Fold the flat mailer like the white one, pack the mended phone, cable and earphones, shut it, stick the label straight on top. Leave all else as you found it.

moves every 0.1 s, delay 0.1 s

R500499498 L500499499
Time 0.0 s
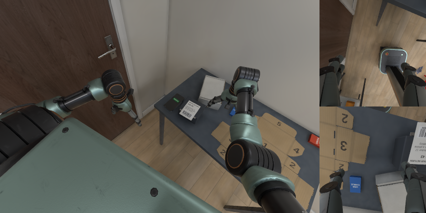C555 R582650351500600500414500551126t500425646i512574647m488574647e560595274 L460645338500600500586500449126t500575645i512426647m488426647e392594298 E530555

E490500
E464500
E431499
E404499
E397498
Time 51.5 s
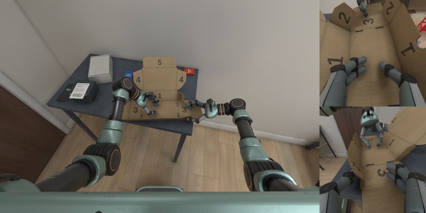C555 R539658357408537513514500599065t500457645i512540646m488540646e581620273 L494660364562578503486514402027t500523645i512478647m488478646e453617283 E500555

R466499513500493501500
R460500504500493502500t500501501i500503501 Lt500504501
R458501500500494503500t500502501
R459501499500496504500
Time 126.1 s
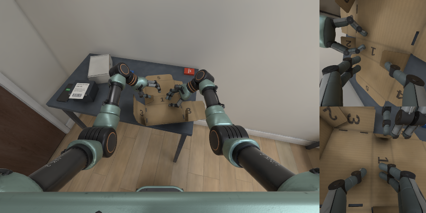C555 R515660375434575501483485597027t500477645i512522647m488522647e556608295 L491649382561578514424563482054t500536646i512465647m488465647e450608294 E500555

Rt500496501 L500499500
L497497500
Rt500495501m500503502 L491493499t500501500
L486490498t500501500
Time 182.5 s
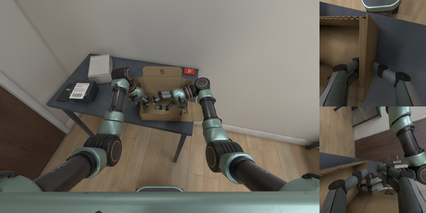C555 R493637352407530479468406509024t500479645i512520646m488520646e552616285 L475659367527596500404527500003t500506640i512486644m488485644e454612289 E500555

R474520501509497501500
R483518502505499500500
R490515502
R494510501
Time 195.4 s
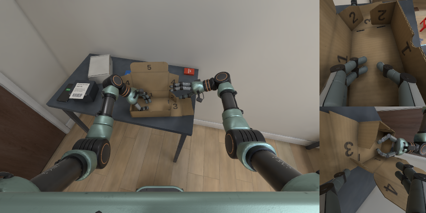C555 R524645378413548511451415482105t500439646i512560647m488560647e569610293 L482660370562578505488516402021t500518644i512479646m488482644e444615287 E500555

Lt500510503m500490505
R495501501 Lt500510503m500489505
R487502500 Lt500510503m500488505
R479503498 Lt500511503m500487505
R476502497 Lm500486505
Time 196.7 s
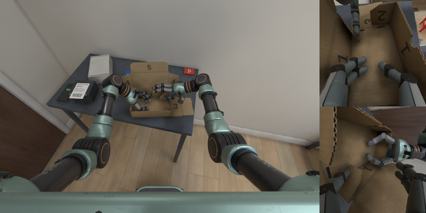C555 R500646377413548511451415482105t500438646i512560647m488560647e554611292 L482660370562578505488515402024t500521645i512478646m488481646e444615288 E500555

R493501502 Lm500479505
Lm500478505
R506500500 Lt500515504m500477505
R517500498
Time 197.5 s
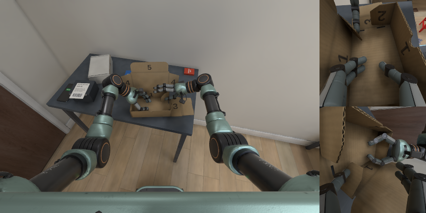C555 R505646376413548511451415482105t500439646i512560647m488560647e557612291 L482660370562578505488515402029t500523645i512478646m488475648e444614288 E500555

R535497499 Lm500484503
R534495496 Lt500514503m500485502
R527495495
R513497497 Lm500486502
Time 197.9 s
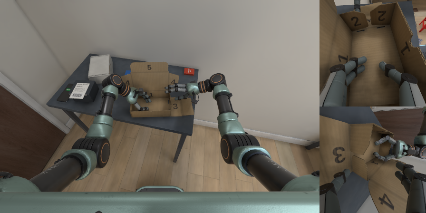C555 R520644375413548511451415482105t500439646i512561647m488560647e566613290 L482660370562578505488515402029t500523645i512478646m488475648e444614288 E500555

R503499500 Lm500491502
Lt500514503m500494501
Lm500496501
Lt500513503m500498501
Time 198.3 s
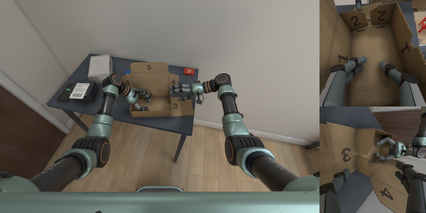C555 R523643374413548511451415482105t500439646i512560647m488560647e569613289 L482660370562578504488515402031t500523645i512478646m488470649e444614288 E500555

Lm500499501
R500501502 Lm500501500
Lm500502500
R500501502 Lt500512502m500504499
Lm500505499
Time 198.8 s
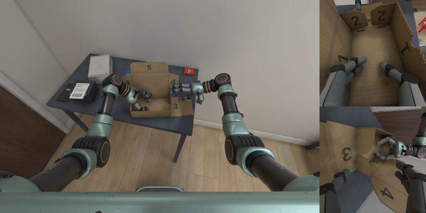C555 R523644375413548511451415482105t500439646i512560647m488560647e569613289 L482660370562578504488515402032t500523645i512478646m488470648e444614288 E500555

Lm500507499
R500500500 Lt500510503m500508499
R505500499498501498500 Lm500509499
R511499498495503497500 Lt500509503m500510499
R521499497492506495500 Lm500512498
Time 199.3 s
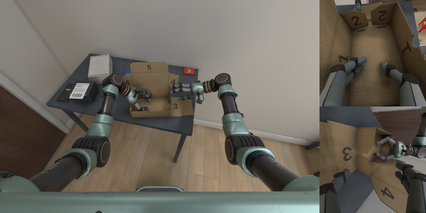C555 R524644374413549511450415483105t500439646i512560647m488560647e569613289 L482660370562578504488515402032t500524645i512478646m488471648e444614288 E500555

R528498496490508493500 Lt500508503m500513498
R532499496489509491500 Lm500514497
R530500496489508492500 Lt500507503m500514497
R524504496491506493500 Lm500514497
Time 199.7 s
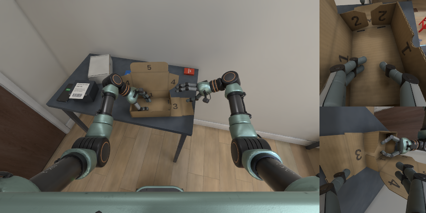C555 R534643373419558512442419499105t500439646i512560647m488560647e574613287 L482660370562578504488515402031t500524645i512478646m488474648e444614288 E500555

R516508497494504494500 Lt500507503
R508510498497502496500 Lt500507503
R503508499499500497500 Lt500506503
R501504499
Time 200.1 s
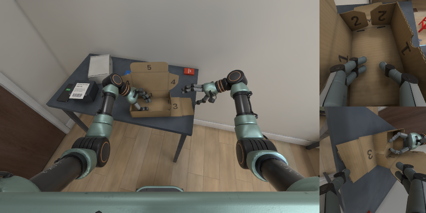C555 R542646372425565512435424510105t500439646i512561647m488560647e577613286 L482660370562578504488515402028t500523645i512478646m488478647e444614288 E500555

R500501500
hold
hold
R499505501 Lm500508498
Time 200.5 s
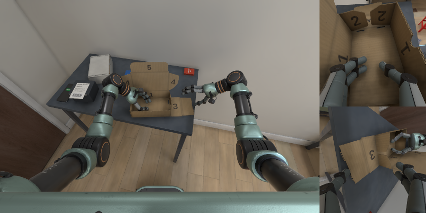C555 R542647371426566511434425510105t500439646i512561647m488560647e577613286 L482660370562578503487514402027t500523646i512478646m488479646e444614288 E500555

R498509502
R498509501 Lm500507498
R497505501 Lt500506502
R495502500
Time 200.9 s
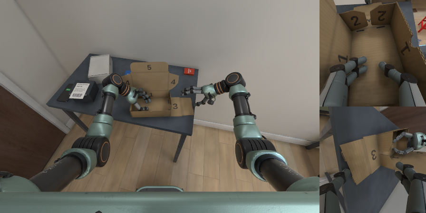C555 R542650371426566511434425510105t500439646i512560647m488560647e577613286 L482660369562578503487514402026t500522645i512478646m488480646e444614288 E500555

R493501501 Lm500505499
R492500501 Lm500504499
R492499501t500499500
R494496500 Lm500503500
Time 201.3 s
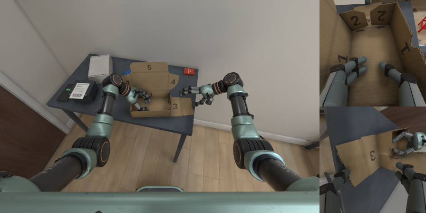C555 R540650372426567512434425510105t500438645i512561647m488560647e575614286 L482660370562578503487514402026t500522645i512478646m488480646e444614289 E500555

R496494500 Lm500503500
R498492500500500502500 Lm500502500
R500490500500500503500t500504501
R499488500500500504500
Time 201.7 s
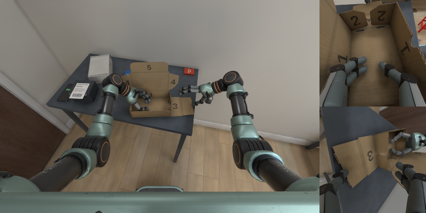C555 R539647372426566512435425510108t500435645i512561647m488560647e575614286 L482660369562579503487514402025t500522645i512478646m488480646e444614288 E500555

R497486500t500505501 Lt500507502m500501501
R494486500500500503500t500506501
R492487500500500503500 Lm500500501
R490488500500500504500t500507501
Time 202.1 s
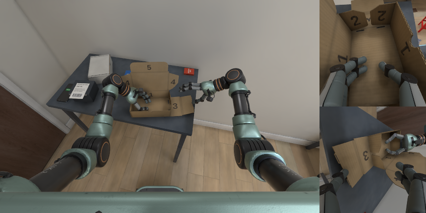C555 R538642371424564512437423509109t500435645i512561647m488560647e576614286 L481660369562579503487514402026t500522645i512478646m488480646e443614288 E500555

R488489500500500504500t500508501 Lm500499501
R486491500500500504500t500509502 Lm500498502
R486494500500500504500t500510502 Lt500507503
R486496500500500504500t500510502 Lm500497502
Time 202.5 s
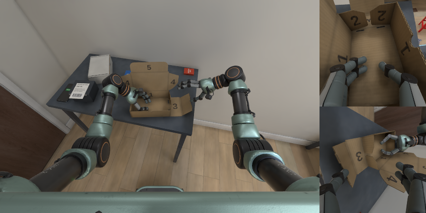C555 R535637371422562512439421509107t500436645i512561647m488560647e575614287 L481660370562579504488514402026t500522645i512478646m488480646e443614288 E500555

R486498501500500504500
R488500501500500504500 Lm500497502
R491501502 Lm500497502
R494502501t500498500
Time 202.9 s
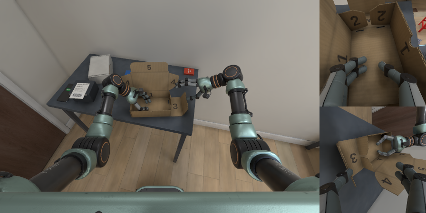C555 R531635371421560512441420509097t500446646i512561647m488560647e573614287 L482660370562579504488514402025t500522645i512478646m488480646e444614289 E500555

R498502501500501502500t500496500 Lt500508502m500496502
R512499501501501503500t500494499
R527499501501500503500t500495499 Lt500508502m500495502
R538510501501500506500t500496499 Lt500508502m500494503
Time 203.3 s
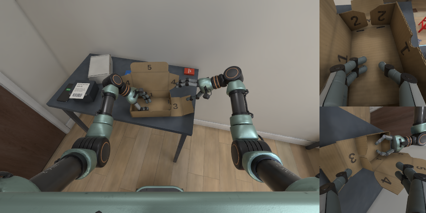C555 R534635371419557513443418509102t500441646i512561647m488560647e574614286 L482660370562578504488514402025t500522645i512478646m488480646e444614288 E500555

R538522501501500510500
R526529500501500511500
R510526500502500509500 Lm500493503
R501517500501500505500 L499515496498500500500m500492503
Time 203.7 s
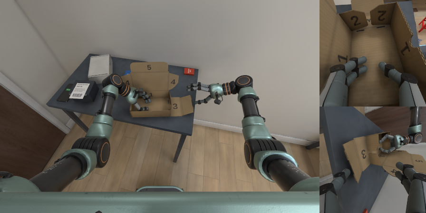C555 R545644371412546513454411507104t500439645i512561647m488560647e583612286 L481660370562579504488515402026t500522645i512478646m488480646e443614288 E500555

hold
Lm500491503
R499500500500500500500
Lm500490503
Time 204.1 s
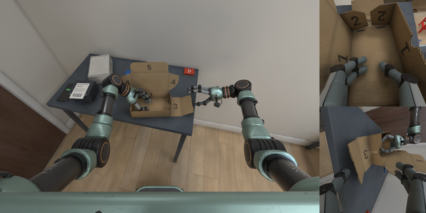C555 R546646371411543514457410507105t500439645i512561647m488560647e583612286 L482660370562578504488515402026t500522645i512478646m488480646e444614288 E500555

Lt500508502
R499501501 Lt500509503m500489504
R494502501500500501500
R489503501500500503500
R482503500500500503500 Lm500488504
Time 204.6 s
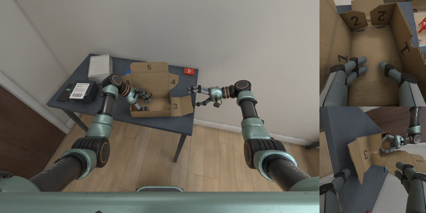C555 R545647371411543514458410507105t500439645i512561647m488560647e583612286 L482660370562578504488514402026t500522645i512478646m488480646e443614288 E500555

R477502500500500503500
R474501500501500502500 Lm500487504
R473501500501500502500
R473501500500500502500 Lm500486504
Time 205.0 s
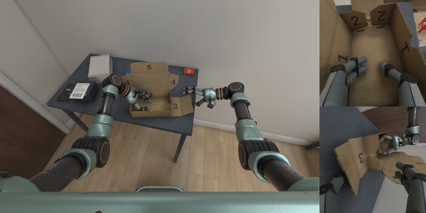C555 R537647371409539514462408506105t500438645i512561647m488560647e578614285 L482660370562578504488514402026t500522645i512478646m488480646e444614288 E500555

R474500500500500502500
R476498500500500503500 Lm500485504
R477496500501500505500
R479493500501500506500t500503501 Lm500484504
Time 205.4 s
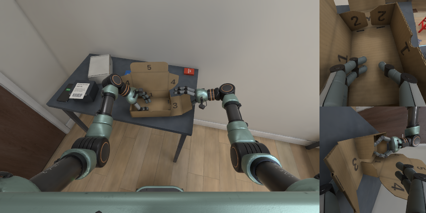C555 R526647371408536514464407506107t500436645i512561647m488560647e572616284 L482660370562578504488514402026t500522645i512478646m488480646e443614288 E500555

R480491500501499507500t500504501
R483489501501496508500 Lm500483504
R486489502500492509500t500506502 Lt500510502
R489491504500489508500t500506502 L500515496m500483504
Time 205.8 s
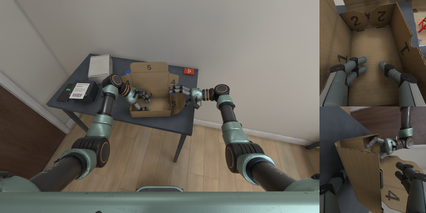C555 R519644370405528513473404503108t500435645i512561647m488560647e569616285 L481660370562578504488514402025t500522645i512478646m488480646e443614288 E500555

R492493505500487507500t500506502
R496495504501491505500t500506501 Lm500482504
Rt500506501
Rt500506501 Lm500481504
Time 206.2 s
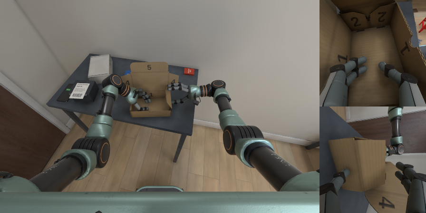C555 R516641371402519498481402500106t500437646i512561647m488560647e567607297 L482660369562578504488515402026t500522645i512478646m488480646e444614288 E500555

hold
R499500500t500506500i500496500m500497500 Lm500481504
R499501500t500512500i500488500m500489500 Lm500480504
R499503500i500488500m500489500 Lt500511503
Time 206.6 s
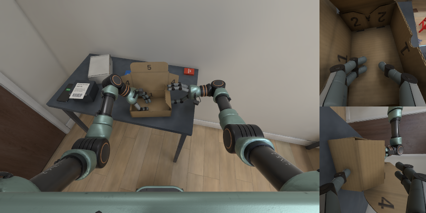C555 R516641371402518498482402499102t500440646i512558647m488559647e567607297 L482660369562578504488515402026t500522645i512478646m488479646e444614288 E500555

R499504501t500510500i500488500m500489500 Lm500480505
R499504501t500509500i500488500m500489500 Lm500480505
R499504501t500508500i500488500m500489500 Lm500479505
R499505500t500509500i500495500m500490500
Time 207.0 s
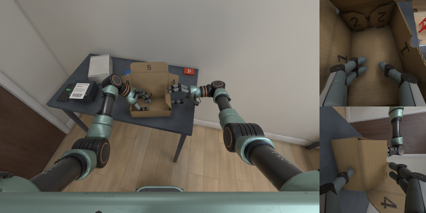C555 R516642371402519498481402500079t500447645i512543647m488544647e567606298 L482660369562578504488515402026t500522645i512478646m488479646e443614288 E500555

R499505500t500510500i500495500m500495500
R499505500t500511501m500496500
R499505501t500511501
R499505500499500500500t500507500i500493499m500493499
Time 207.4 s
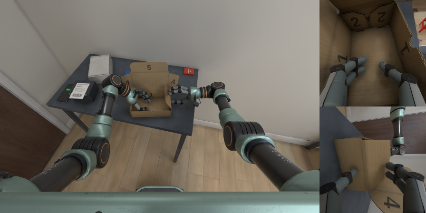C555 R517644371402519498481402499065t500455645i512537647m488537647e567605298 L482660369562578504488515402027t500522645i512478646m488477647e443615288 E500555

R497504500499500497500t500518497i500485497m500485497
R495505500500500493500t500529493i500478495m500478495
R494504502500499487500t500503500i500506501m500506501 Lm500481503
R491502503500499483500
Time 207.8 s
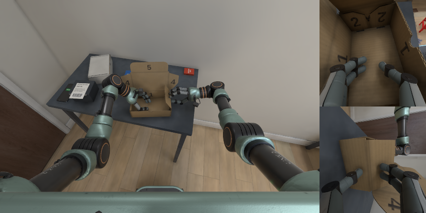C555 R517646371403526498474403500031t500472643i512520643m488520644e567606298 L481660369562578504488515402027t500522645i512478646m488477647e443615288 E500555

R490501504500500480500t500488503m500516503 Lm500482503
R490503504500500479500t500491502m500510501
R490504505500500478500t500493501m500507500 Lm500485503
R491504505501500478500m500503500 Lm500487503
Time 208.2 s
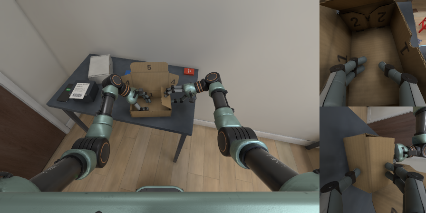C555 R514647372414552497448414499058t500462646i512536646m488538647e563609295 L482660370562578504488515402029t500522645i512478646m488474647e444614288 E500555

R492504505501500478500t500499500i500499500m500499500
R494504504500500480500t500508499i500495500m500494499 Lm500488503
R496503503500501487500 Lm500489503
R499503502 Lm500490503
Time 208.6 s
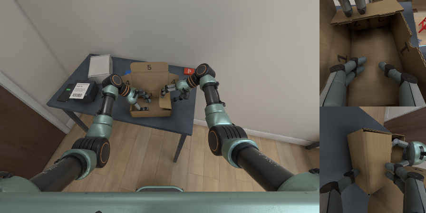C555 R511648374432573498427432498057t500461646i512535646m488536646e555608296 L482660370562578504488515402029t500522645i512478646m488474647e444614288 E500555

Rt500507499i500496499m500497500
Lm500491503
R500502501500500499500i500495499m500497500 Lm500492503
R499503503500500495500
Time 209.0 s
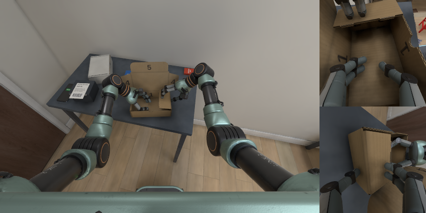C555 R511649374433575499425433499054t500463645i512534646m488534646e553608296 L482660370562578504488515402029t500523645i512478646m488475647e444614288 E500555

R499504504500500491500i500496500 Lm500493502
R499505504500500489500t500506500i500496500m500497500
R499506502500500489500i500496500m500497500 Lm500494502
R499506502500500490500t500505500i500495500m500496500 Lm500495502
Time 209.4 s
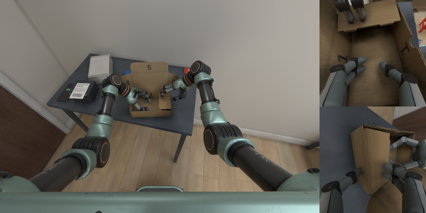C555 R511650375442582499418442498048t500466645i512532646m488532646e551607297 L482660370562578504488515402029t500523645i512478646m488475647e444614288 E500555

R500507501500500490500t500505500i500495500m500495500
R500507501500500490500i500495500 Lt500509502m500496502
R500507501500500491500 Lm500497502
R500507501500500492500t500504499i500494499m500495499
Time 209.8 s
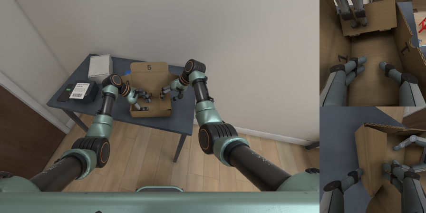C555 R511652375454589499411454498041t500470645i512528646m488529646e546606297 L482660370562578504488515402029t500523645i512478646m488475647e444614288 E500555

R501508501500500493500t500504499
R502508501500500494500t500504500 Lm500498501
R502508500500500495500m500497500
R502508500500500496500t500503500i500497500m500497500 Lt500507503
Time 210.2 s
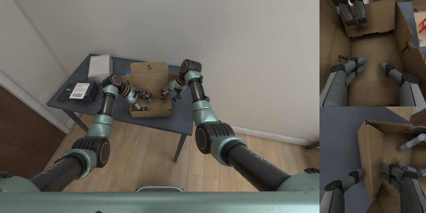C555 R512654375462592499408462498034t500473645i512525645m488525645e544605297 L482660370562578504488515402029t500524645i512478646m488476647e444614288 E500555

R503508500499500497500t500503500i500496500m500497500 L499514495m500499501
R503508500t500503500m500497500 L499511495m500500501
R504507500t500504500i500496500m500497500 L499505495
R505509500t500505499i500495499m500496499 L500494494m500501501
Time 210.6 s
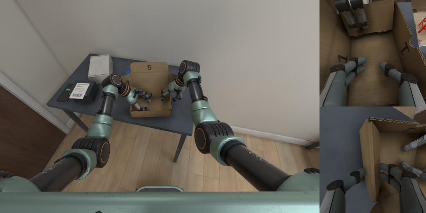C555 R512656374464593499407464498029t500476645i512522645m488523646e543604297 L482660369562578504488514402029t500523646i512478646m488475647e444614288 E500555

R506509499t500506499i500494499m500495499 L501481493500501500500m500502500
R505507498t500506499i500494499m500494499 L504471493505506496500t500503500m500503499
R505504497501500499500t500505499i500493499m500494499 L507470492509512492500t500496498
R504505498500500497500t500505499i500492499m500492499 L510478491512518488500t500494498m500502499
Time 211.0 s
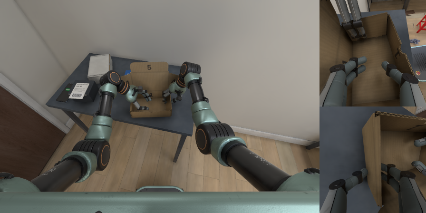C555 R514658374464593499407464498021t500481644i512519645m488520645e544605295 L483652366565576503483518403034t500529647i512478646m488477647e444615285 E500555

R503505498500500496500t500506498i500491498m500492498 L513483492515522485500
R502505499500500494500t500507498i500491498m500491498 L515487493516524483500
R502506498500500493500t500508498i500491498m500491498 L515487493516524483500
Rt500508498i500491498m500491498 L516488493518523484500
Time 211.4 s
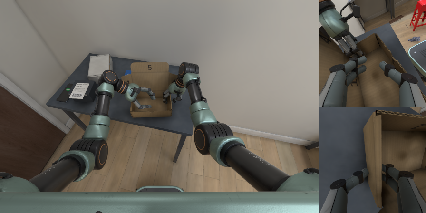C555 R514659374470595500405470497015t500484643i512516645m488516645e543605295 L489645363579561495462543418029t500524646i512478646m488478647e442615286 E500555

Rt500508497i500491497m500491497 L517490493520522484500t500499500
R502504498499500499500t500510497i500490497m500491497 L518495494523519485500
Rt500510497i500490497m500491497 L519498495525516485500
Rt500510497i500490497m500490497 L520501494527514485500
